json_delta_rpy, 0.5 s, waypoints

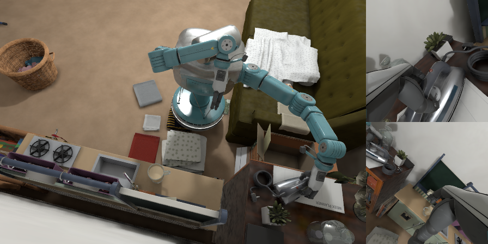R 466 78 1026, 0 0 -100, 100 0 0, 96, tips 15 -12 123, 21 106 124, 4 106 125. L 710 539 850, 0 0 -100, -100 -7 0, 48, tips 15 -15 124, 21 -79 125, 4 -79 125. Camera 1023 14 1798, -46 -6 -89, -23 97 5

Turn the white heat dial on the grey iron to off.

{"right": {"position": {"x": 0.0, "y": -0.3, "z": 0.1}}, "left": {"position": {"x": -0.1, "y": -0.2, "z": -4.5}, "rotation": {"roll": 0.0, "pitch": 0.0, "yaw": -14.0}, "thumb": {"thumb_x": 0.0, "thumb_y": 0.4, "thumb_z": -0.2}, "index": {"index_x": 0.0, "index_y": 0.3, "index_z": -0.3}, "middle": {"middle_x": 0.0, "middle_y": 0.3, "middle_z": -0.3}}}
